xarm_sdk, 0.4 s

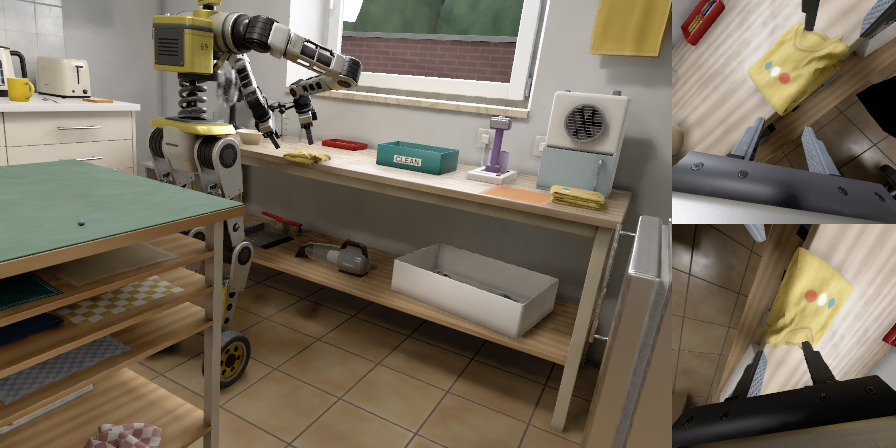R 440 -157 879, 43 -2 -90, 71 62 33, 50. L 391 -29 855, 65 -6 -76, -64 -58 -50, 53. Base. Camera -1224 -1325 1121, 82 50 -28, 54 -84 8
right.set_servo_cartesian([440.3, -156.6, 879.4, 160.2, 16.1, 125.4])
right.set_gripper_position(383)
left.set_servo_cartesian([391.0, -29.0, 854.8, -146.4, -24.3, -63.5])
left.set_gripper_position(406)
base.move(0.0, 0.0, 0.0)

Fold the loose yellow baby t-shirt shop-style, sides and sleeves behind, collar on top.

right.set_servo_cartesian([421.1, -161.7, 870.7, 146.5, 16.7, 110.5])
right.set_gripper_position(406)
left.set_servo_cartesian([392.3, -28.8, 843.2, -133.8, -19.9, -77.0])
left.set_gripper_position(452)
